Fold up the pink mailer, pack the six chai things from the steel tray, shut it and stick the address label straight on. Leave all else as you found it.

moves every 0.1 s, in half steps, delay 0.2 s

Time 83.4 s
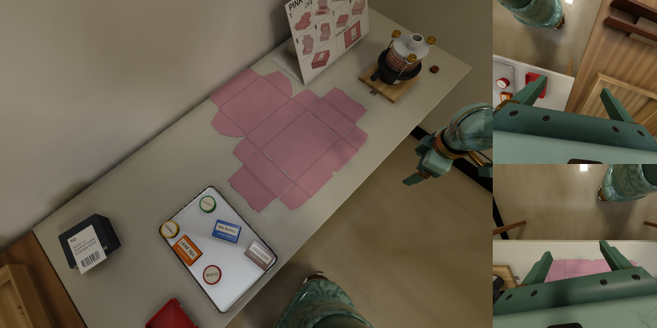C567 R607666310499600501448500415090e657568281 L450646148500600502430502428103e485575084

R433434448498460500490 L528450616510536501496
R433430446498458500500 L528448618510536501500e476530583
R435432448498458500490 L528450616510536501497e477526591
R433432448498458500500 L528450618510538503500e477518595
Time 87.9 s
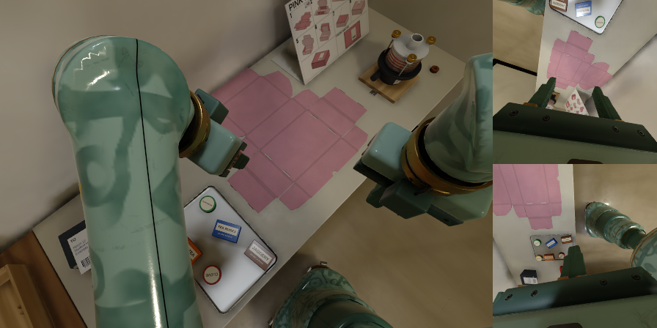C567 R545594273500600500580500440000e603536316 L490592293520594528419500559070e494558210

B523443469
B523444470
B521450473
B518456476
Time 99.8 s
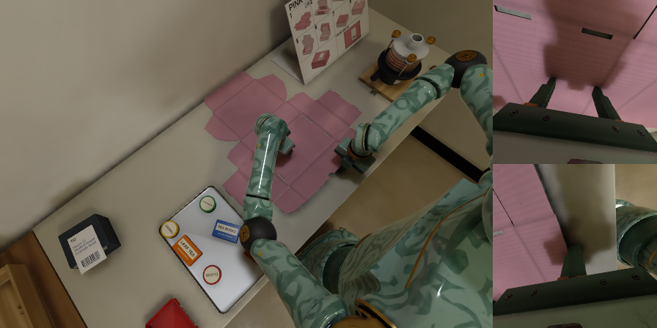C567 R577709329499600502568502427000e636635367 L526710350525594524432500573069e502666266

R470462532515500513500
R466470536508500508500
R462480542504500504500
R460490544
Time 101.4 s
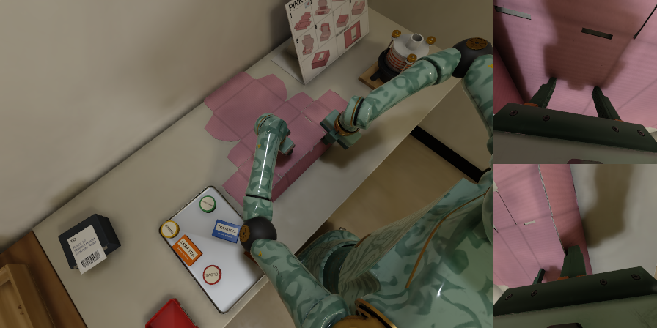C567 R561693346487598513567518428000e633626368 L526710350525594524432500573069e502666266

R540480458483498485500
R517492481
hold
hold
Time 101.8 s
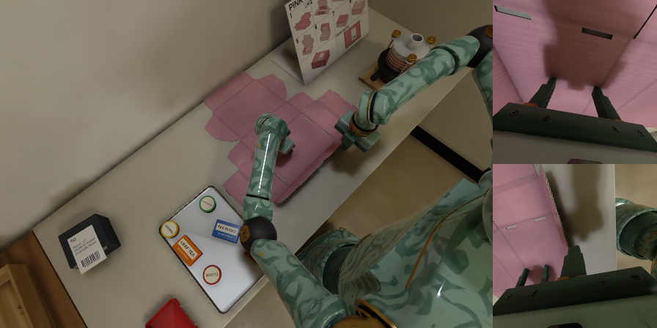C567 R571685335499600501568502427000e635618368 L526710350525594524432500573069e502666266

hold
hold
hold
R539498528
R577496554
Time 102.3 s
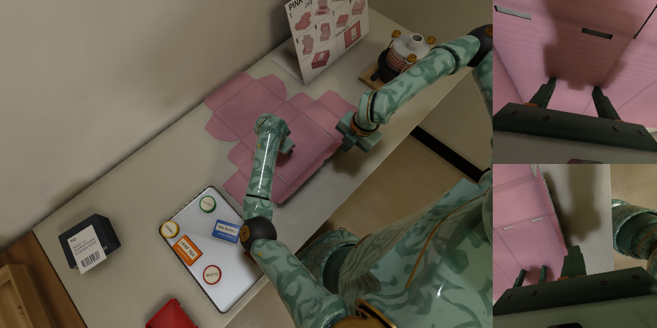C567 R572684335500600500568500427000e635618368 L526710350525594524432500573069e502666266

R597496565
R595498567500498500500
R585514565504498502500
R571534560510498507500
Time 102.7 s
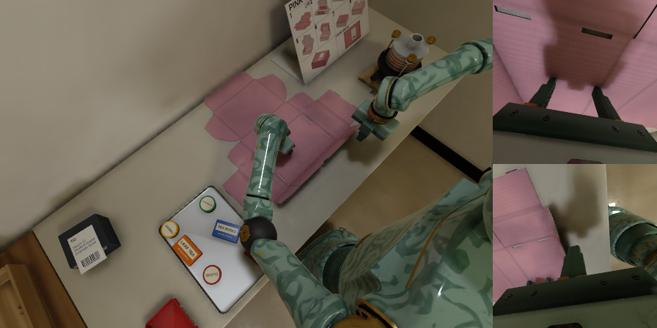C567 R587684345499600500568500427000e652619366 L526710350525594523432500573069e502666266

R536570544517500515500
R502594530523500519500
R487594517517500515500
R483576515510498509500
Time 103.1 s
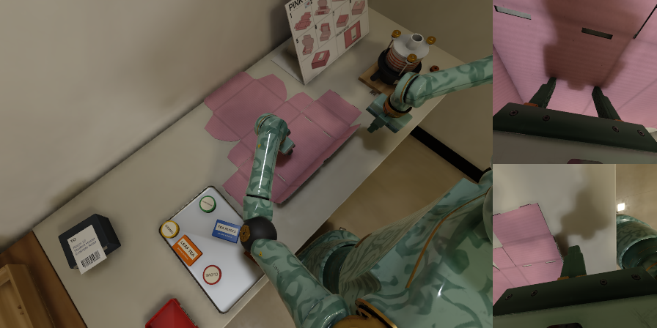C567 R598694356492599508568512428000e672623359 L526710350525594524432500573069e502666266

R473544523508500506500e473514513
R458516534508500506500
R450498539508500506500
R450496539506500506500
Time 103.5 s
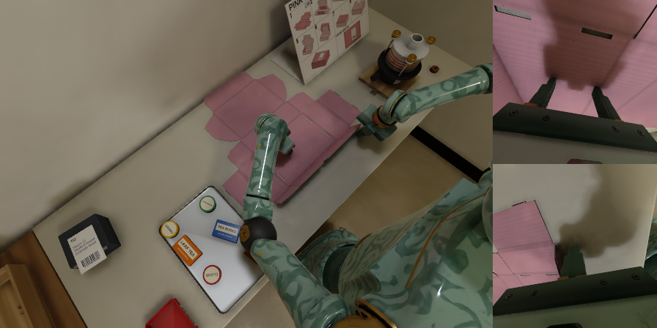C567 R593707361485598516567521429000e670630359 L526710350525594524432500573069e502666266

R448494533
R445492525
R441492515
R440496505
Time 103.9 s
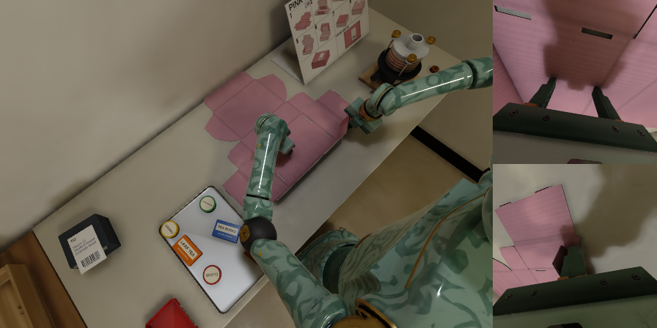C567 R582706368482597518567525430000e662630363 L526710350525594524432500573069e502666266

R442496491
R445496477
R454496464
R462498456
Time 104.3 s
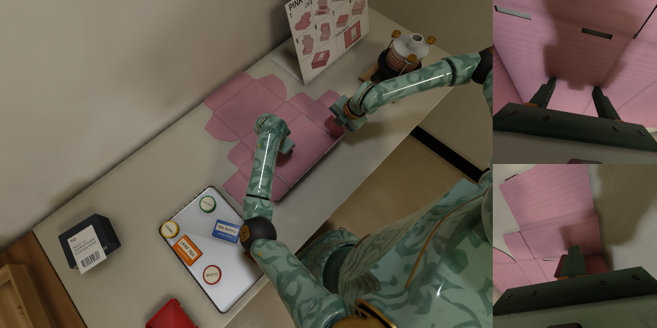C567 R570705368482597518567526430000e650631366 L526710350525594524432500573069e502666266

R473498446
R485500441
R497502440
R507506446e486498501
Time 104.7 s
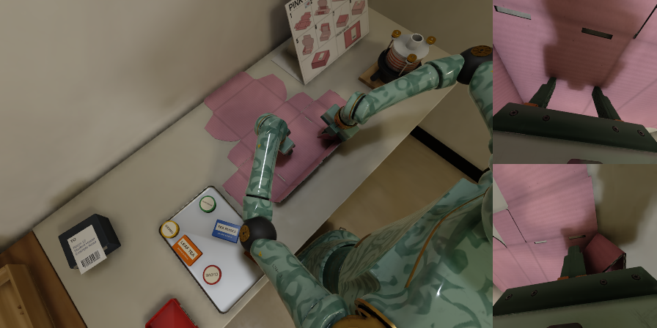C567 R563704358482597519567526430000e641632367 L526710350525594524432500573069e502666266

R508504464e492498500
R501500490
R481492517
R464484540498500498500
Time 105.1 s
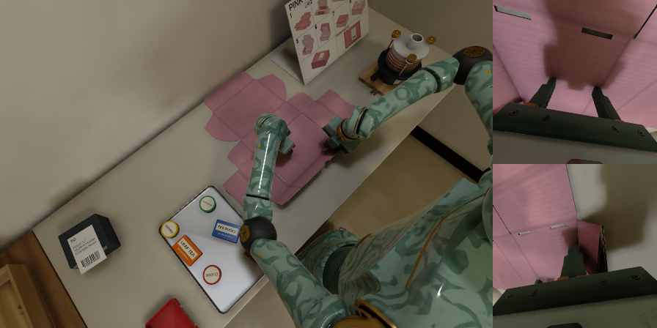C567 R564705349482597519567526430000e637633367 L526710350525594524432500573069e503666266

R455482550490498493500
R455484550478498491500
R455488548469498486500
R456492542463500484525 L502506496498500502473
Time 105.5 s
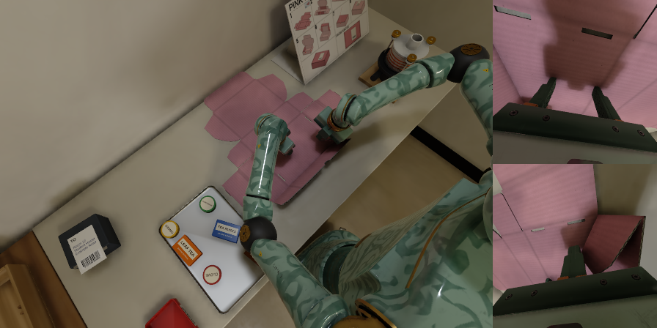C567 R557702357485598514568520430000e633631368 L526710350525594524432500573069e503665266

R457506520470500494500 L499466486494498508500
R462522498482500507531 L493422472489496513460
R465528488489500511500 L491404441487498517481
R469528486491500512500 L493416411485500517483
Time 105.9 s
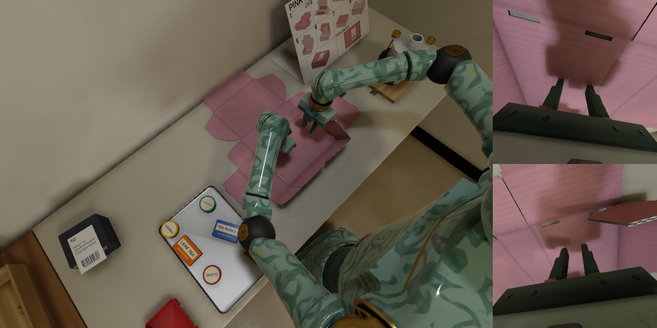C567 R547703364492599491569499428040e623631367 L526706348522595521431500572028e502665266

R478526491496500508500 L491434395483500515500
R492522498498500504500 L496442390483500513494
R500520500 L504456382485500513500
R502518498 L513472376485500511500
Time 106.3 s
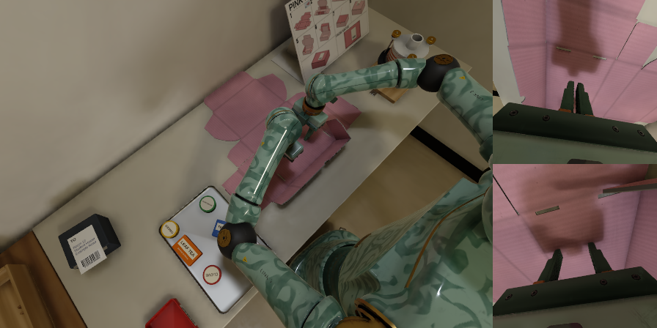C567 R542708362486598486569499428050e620637365 L524689331510599512430499572000e490657263

L521488375488500507500
R502516498 L522500379490502505500e462476458
L522514383493500510500e472492460
L517532399499500514500
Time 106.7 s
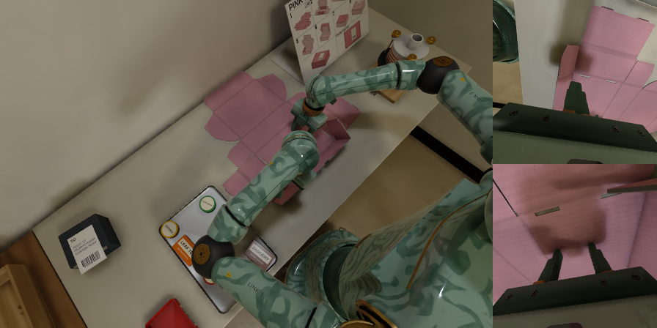C567 R541709362485598486569500428050e620638365 L527684306503600505430498572000e478647254

L503568446509500519500
L491594489517500521500
L490568505513500515500e521564473
hold
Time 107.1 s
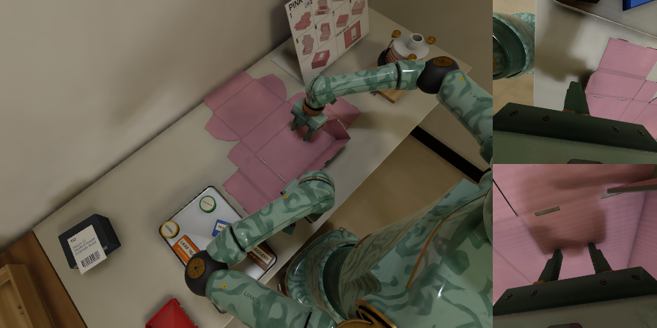C567 R541709362485598486569500428050e620638365 L529694289492599509431488571000e475650245

L498502502502500502500
hold
hold
hold
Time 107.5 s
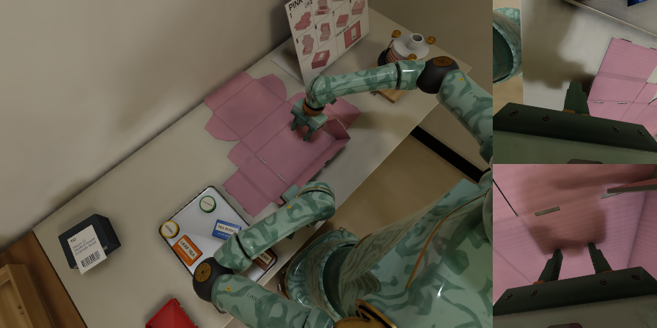C567 R541709362485598486569500428050e620638365 L528700290487598514432481571000e477658242

hold
hold
hold
L498500504
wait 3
L496530504
L491554510
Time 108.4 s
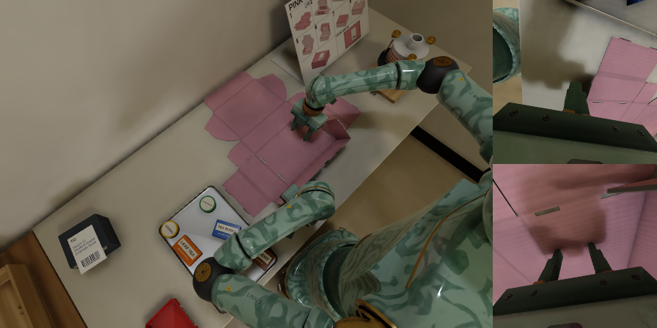C567 R541709362485598486569500428050e620638365 L528700290487598514432481571000e477658242

L479544525504500502500
L464516542508500506500
L459500550508500506500
L461496552506500506500
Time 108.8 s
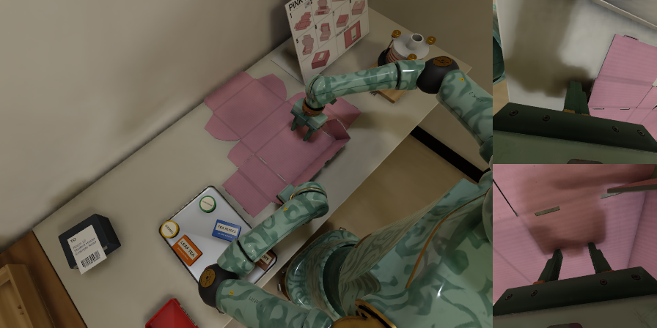C567 R541709362485598486569500428050e620638365 L525708294485598515432479570000e480664239

L465494554e507500514
L471494557
L483494559
L495494562
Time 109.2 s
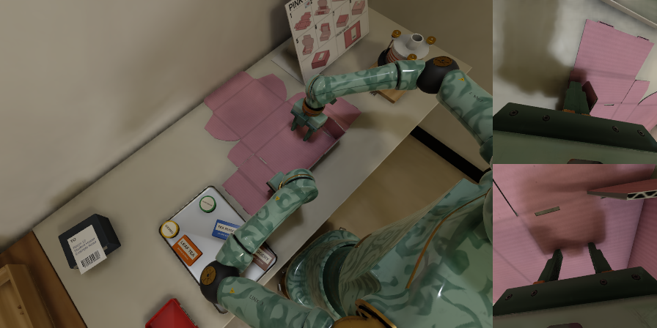C567 R541709362485598486569500428050e620638365 L518707305482597518433475570000e480663241

L511494561
L523496555
L536496548
L546498538
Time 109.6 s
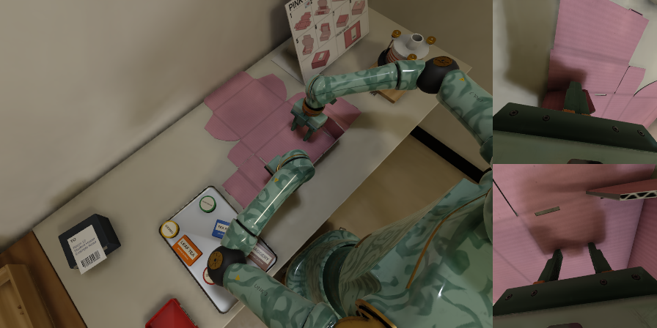C567 R541709362485598486569500428050e620638365 L518706317482597518433475570000e484662249

L555498527
L559500515
L560504501
L556506493
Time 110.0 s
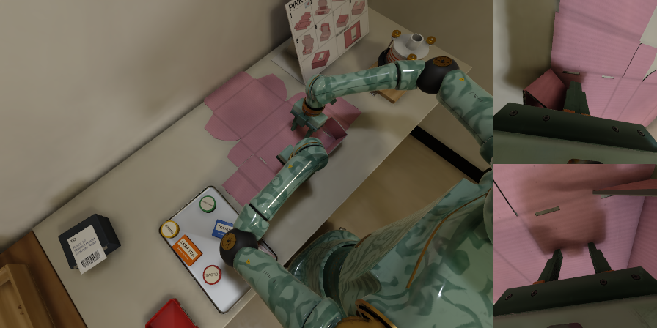C567 R541709362485598486569500428050e620638365 L528705324482597518433474570000e491662259

L536504492
L510500501
L477490523500498498500e500498502
L454480546498494494500e496490506
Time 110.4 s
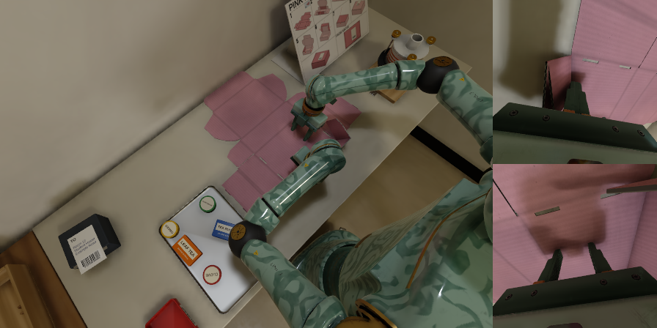C567 R541709362485598486569500428050e620638365 L537706323482597519433474570000e496663263

L447482551495480484500
L449486549491466474500
L458490542490458467500
R502510500500500500478 L462492536492454468500
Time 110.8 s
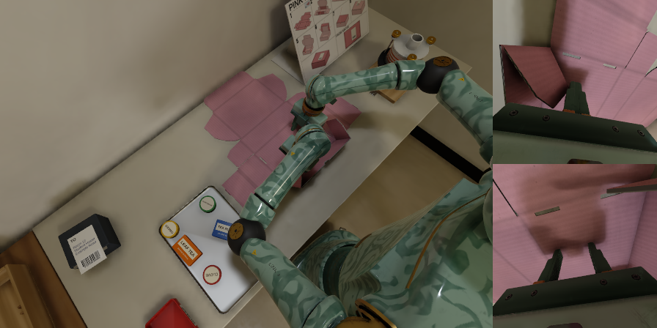C567 R541709362485598486569500428050e620638365 L528703332488598514425481563000e495661265

R492482508 L454492530493446480500
R479454519500500498468 L441490523492438492500
R458448538500500500500 L435490517492432500500
R443468553500500500486 L431490508492432502500
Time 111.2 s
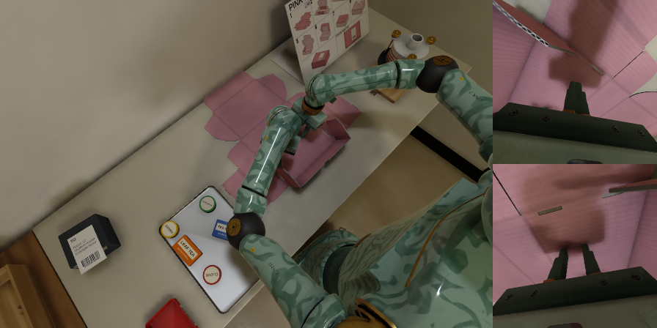C567 R540707363485598486569500428015e620638365 L519701339502600506405500532000e495657267

R433484563 L424494500494432502500
R435488561 L414498489494432502500
R460492536 L405502475498434502500
L400504463500434500500
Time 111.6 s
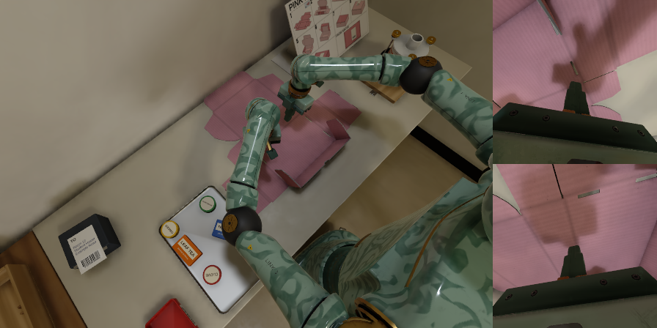C567 R528700374485598485569499428000e607635362 L504700341500600501401501483000e493651269

R500498502 L398506457500436500500
L404506459500440500500
L437504473500462500500
L477502489500486500500
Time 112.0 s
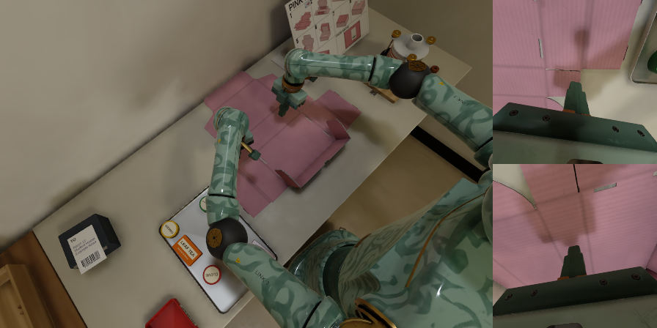C567 R525700377485598486569500428000e600635359 L483701333500600500420500439000e485649262

R502500500
hold
hold
hold
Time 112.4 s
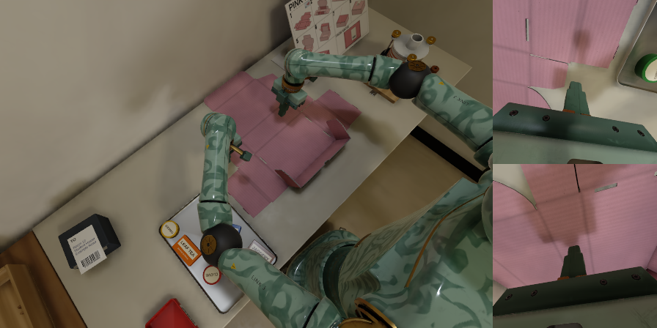C567 R525700378485598486569500428000e600635359 L477701331500600500428500431000e482649259

hold
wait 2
L502498498
L502498496
hold
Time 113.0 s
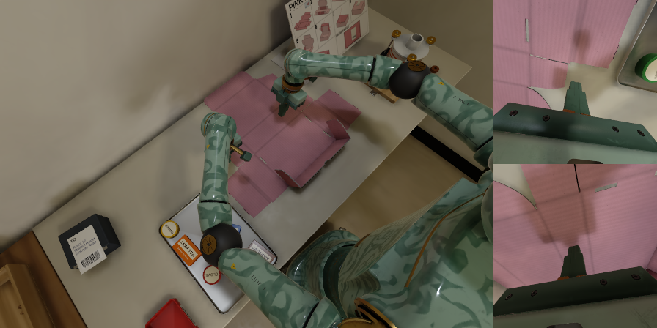C567 R525700378485598486569500428000e600635358 L477701331500600500428500431000e482649259

hold
hold
R500526498 L502516500
R500550496 L504532502
R500548496 L504540504
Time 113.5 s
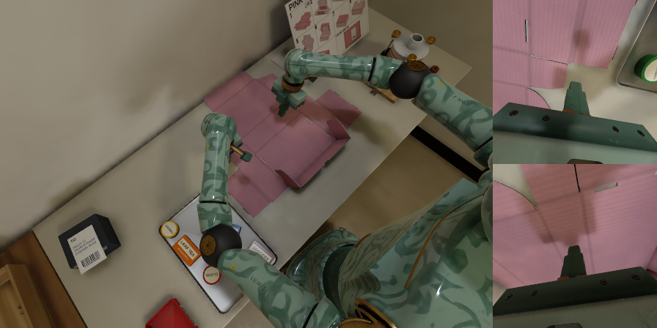C567 R525700378485598486569500428000e600635358 L477701331500600500428500431000e482649258

R500530500 L504538504
R502518500 L504532502
R500514498 L504526502
R500512498 L508514508
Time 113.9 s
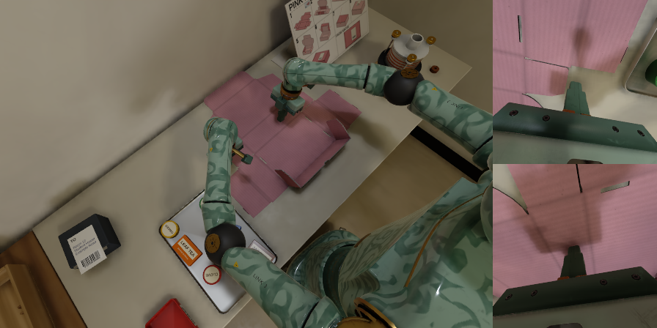C567 R525709377485598486569500428000e598640356 L478709331500600500428500431000e484652259

L513506513
L515504515
L511502511
hold
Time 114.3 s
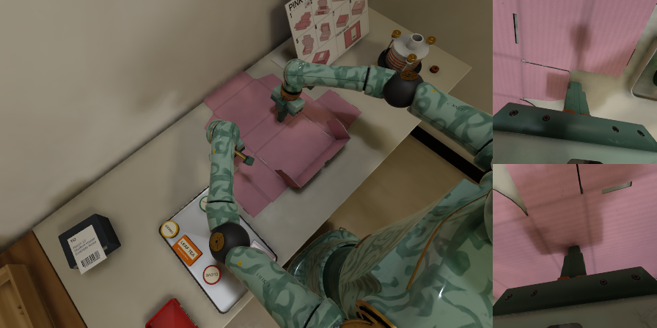C567 R525709377485598486569501428000e597640356 L479712332499600500428499431000e486653261

L506498506
L506492508
L508484508
L510474509
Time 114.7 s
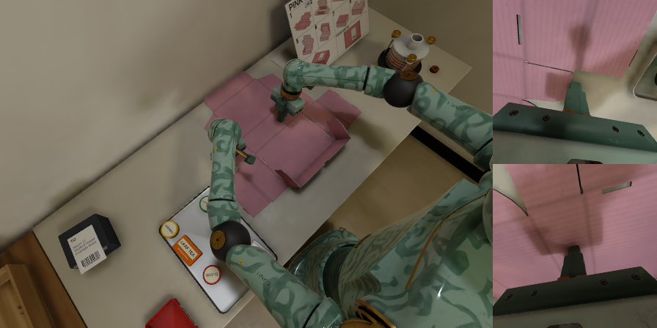C567 R525709377485598486569500428000e597640356 L480712333499600499428499431000e487653261

L511466511
L513464513
L517464515
L519466517
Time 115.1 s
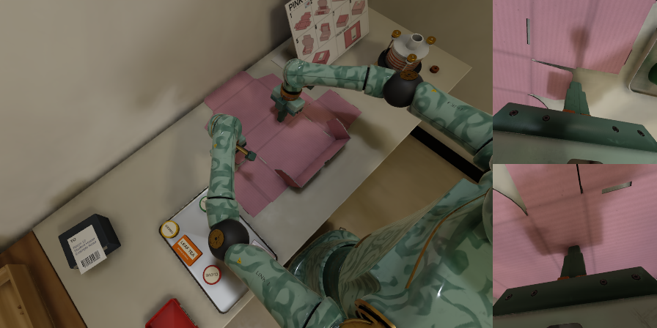C567 R525709378485598486569500428000e597640356 L480706333499600499428499431000e486651262

L519470517
L508480506502500498500
L492494492
L481520481
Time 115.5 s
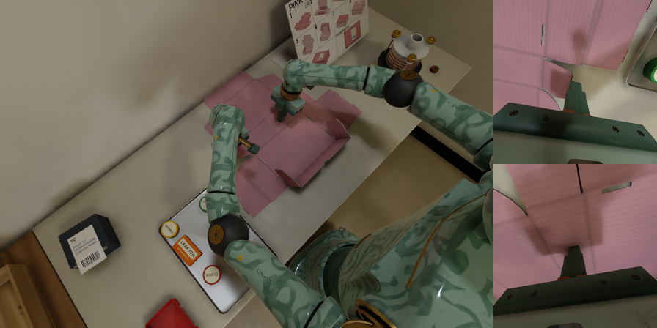C567 R525709378485598486569500428000e597640356 L483699336499600499428499431000e486647264

L479542481
L485556487
L492558494
L504538504
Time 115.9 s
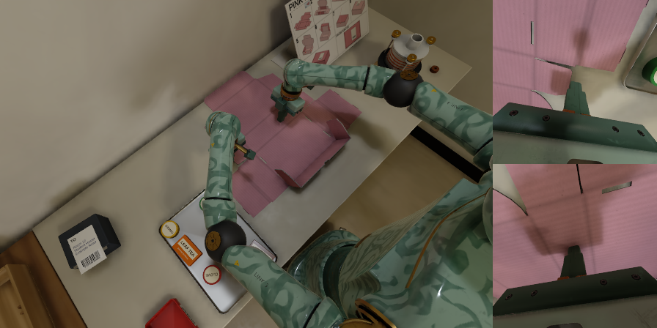C567 R525709378485598486569500428000e598640356 L479705332500600500428500431000e484650261

L513510513502500500500
L515476515508500492500
L515456515515500485500
L521450521519500481500
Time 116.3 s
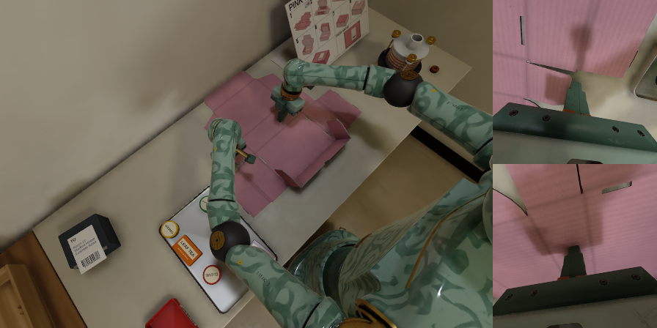C567 R525709378485598486569500428000e597640356 L480711333500600501428501430000e486653261

L528454530519500481500
L534462534513502487500
L538474538
L542486540502500498500
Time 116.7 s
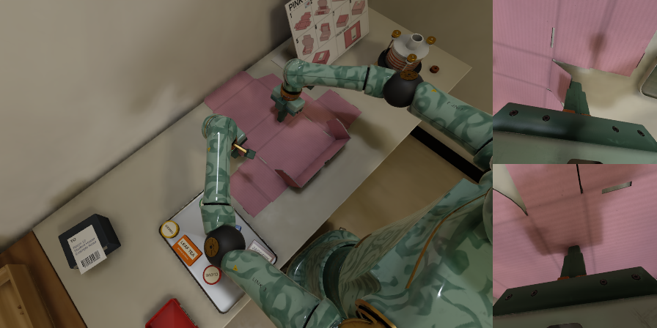C567 R525709378485598486569500428000e597640356 L485701338513598513430519432000e484652259

L540494540
L538504538
L540514538
L538526536
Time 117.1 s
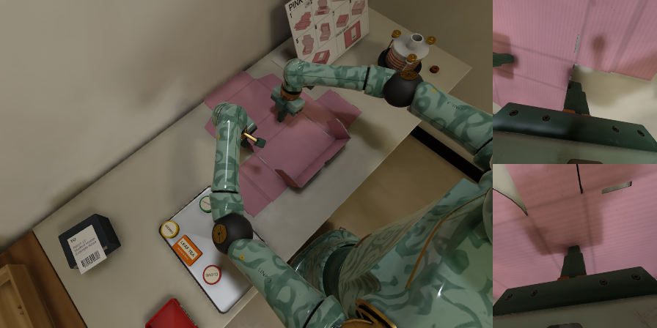C567 R525709378485598486569500428000e597640356 L493698346515598515430521432000e488650265

L532532532
L525542525
L519548519500500500500
L511542513
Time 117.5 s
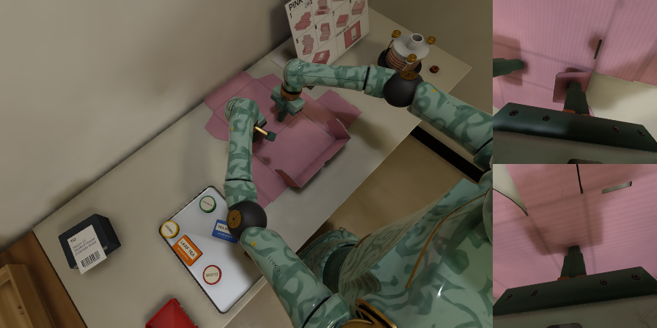C567 R525709378485598486569500428000e597640356 L501703353515598515430521432000e496649272

L506532506
L502518502
hold
hold
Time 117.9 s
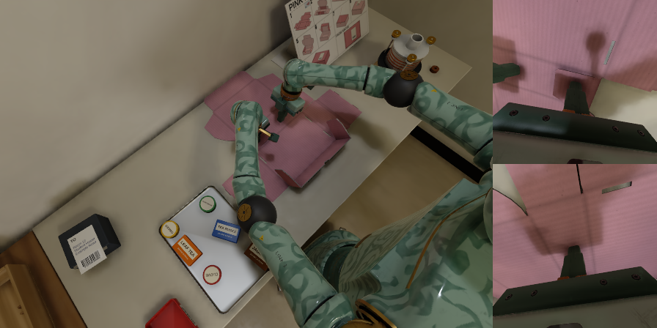C567 R525709378485598487569501428000e597640356 L503709355514598515430521432000e501650276

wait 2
R512478509498518498500e519476517
R527448523498538496500
R542444542500558494500 L500514500
R551468551503570490500
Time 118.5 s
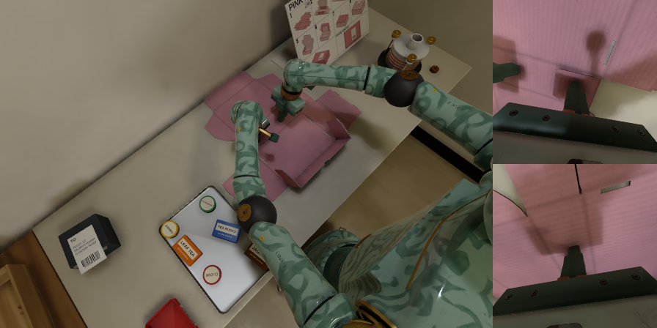C567 R526708378485598487566500425000e599639357 L503709355514598515430521432000e502650276

R555484555503576488500
R555488555503576490500
R557492555501578490500
R557494555501578490500e519478511
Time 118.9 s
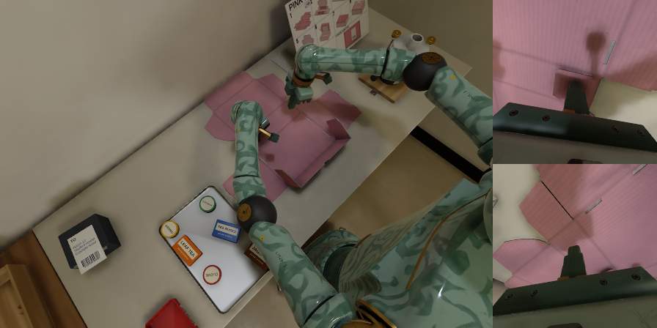C567 R535700387486599496525499403000e608631363 L503709355514598515429521432000e502650276

R557502555499578488500e512482505
R555508557497576490500e504492502
R559512559495578490500
R555512553495572490500
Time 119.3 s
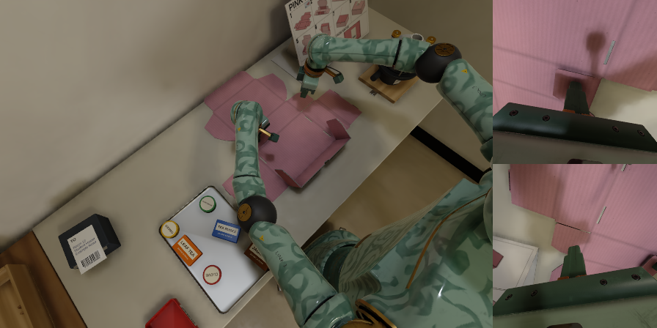C567 R547698398493600502469499405000e614627365 L503709355514598515429520432000e502650276

R534508534496546494500
hold
hold
hold
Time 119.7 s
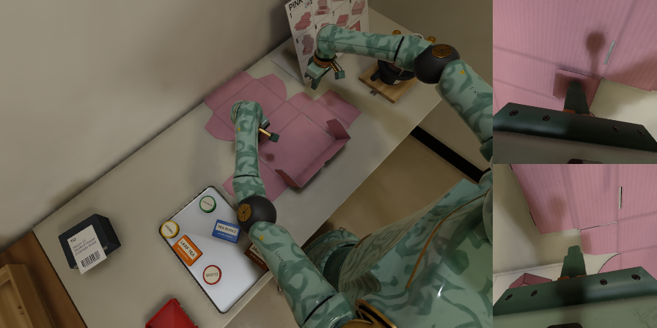C567 R558700409499600500428499430000e613628365 L503709355514598514429520432000e501651276

hold
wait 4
R500504502
hold
hold
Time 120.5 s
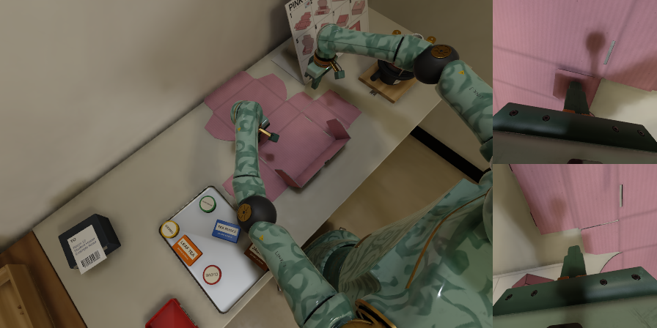C567 R558700409499600500428499431000e613628365 L503709355514598514429520432000e501650276

hold
R494530502
R490558501
R490558499
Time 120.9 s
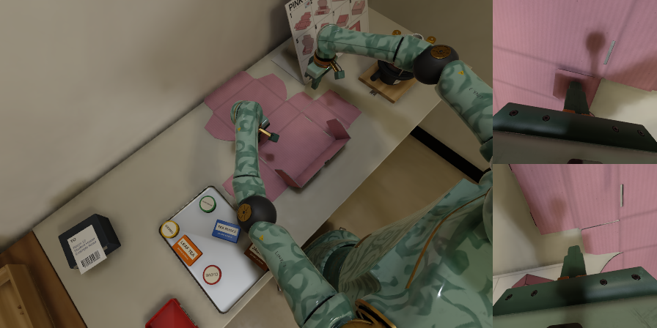C567 R558701409499600500428499431000e613629365 L503709355514598514429520432000e501650276

R494534498
R490516491502500500500
R485506487
R485506487
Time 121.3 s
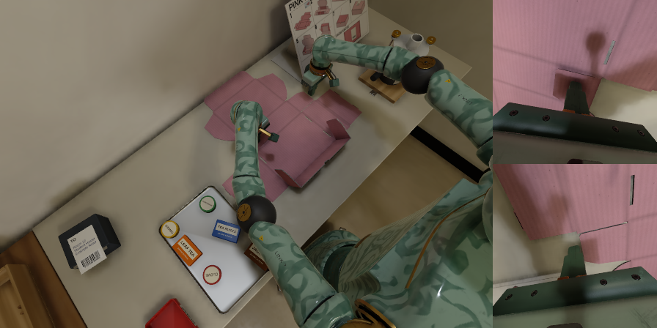C567 R556710409500600500428499431000e608635362 L503709355514598514430520432000e501651276

R488504491
R490502491
R490498491
R490492491
